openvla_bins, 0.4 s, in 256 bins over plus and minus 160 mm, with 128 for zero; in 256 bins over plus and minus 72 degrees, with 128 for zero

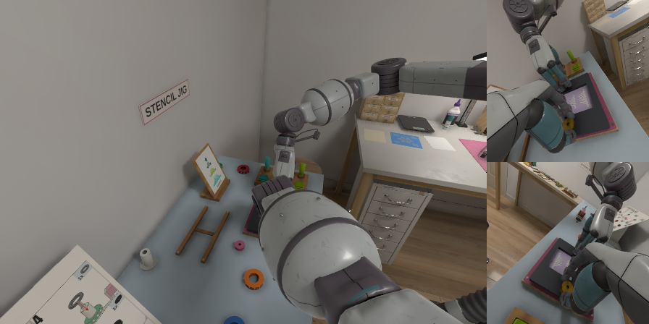R 141 111 857, 1 82 57, -31 55 -78, 18, tips 20 37 153, 34 77 154, 8 76 154. L 93 195 737, -1 82 57, -7 57 -82, 18, tips 22 -38 152, 35 -78 154, 9 -75 153. Base. Camera 625, 1 -82 -57

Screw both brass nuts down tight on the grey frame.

129 128 129 129 166 154 8 128 128 128 128 128 128 128 128 128 129 128 129 128 167 154 6 128 128 128 128 128 128 128 128 128 128 128 128
